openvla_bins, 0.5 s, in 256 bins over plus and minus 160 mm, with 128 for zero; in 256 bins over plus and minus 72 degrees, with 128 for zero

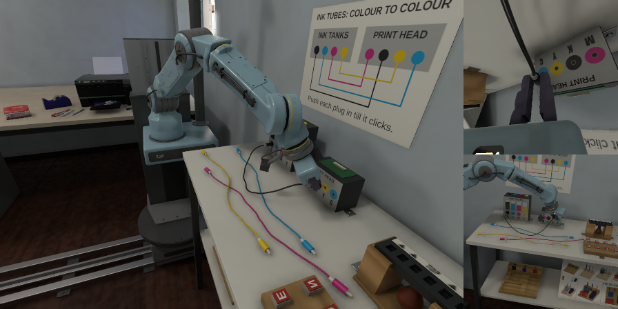R 200 66 558, 50 79 36, 8 -45 89, 11. Camera 388, 2 -89 -46

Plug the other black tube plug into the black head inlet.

121 121 156 129 94 110 0
